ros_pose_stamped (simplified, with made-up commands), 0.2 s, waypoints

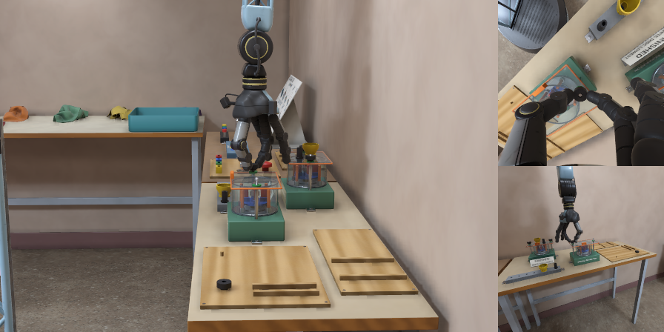R 553 -28 151, -1 0 -100, 85 53 -1, 20, tips 0 -24 175, 30 95 176, 0 19 177, -30 95 176. Camera 5 -1648 484, 31 93 -20, 95 -31 0
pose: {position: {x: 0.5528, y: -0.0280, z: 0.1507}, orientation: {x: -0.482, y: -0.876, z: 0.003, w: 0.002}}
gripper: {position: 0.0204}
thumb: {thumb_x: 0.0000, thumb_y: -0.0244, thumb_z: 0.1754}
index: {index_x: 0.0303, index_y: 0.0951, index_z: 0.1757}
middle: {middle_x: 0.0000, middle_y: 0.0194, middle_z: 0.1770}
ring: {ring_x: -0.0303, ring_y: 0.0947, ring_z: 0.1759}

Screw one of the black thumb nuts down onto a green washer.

pose: {position: {x: 0.5528, y: -0.0280, z: 0.1507}, orientation: {x: -0.671, y: -0.742, z: 0.003, w: 0.003}}
gripper: {position: 0.0061}
thumb: {thumb_x: 0.0000, thumb_y: -0.0134, thumb_z: 0.1715}
index: {index_x: 0.0303, index_y: 0.0957, index_z: 0.1753}
middle: {middle_x: 0.0000, middle_y: 0.0045, middle_z: 0.1712}
ring: {ring_x: -0.0303, ring_y: 0.0943, ring_z: 0.1761}
